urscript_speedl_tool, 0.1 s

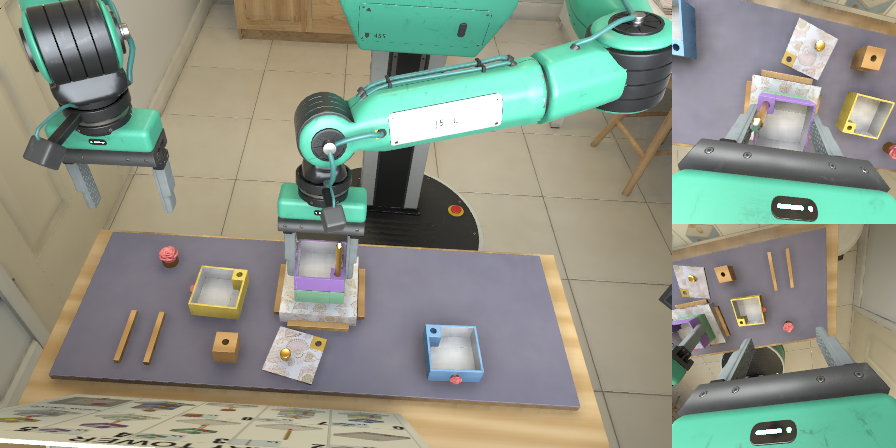R -241 469 468, 0 100 -1, -100 0 5, 84. L -5 586 459, -2 98 -21, -100 -1 5, 69. Base. Camera 1432, 2 74 68, 100 -3 0

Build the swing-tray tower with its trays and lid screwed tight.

speedl(in_tool([0.000, 0.000, 0.000, 0.00, 0.00, 0.00]), a=5) # right
rq_move(59) # right
speedl(in_tool([0.000, 0.000, 0.000, 0.00, 0.00, 0.00]), a=5) # left
rq_move(59) # left
set_base([0.000, 0.000, 0.00])
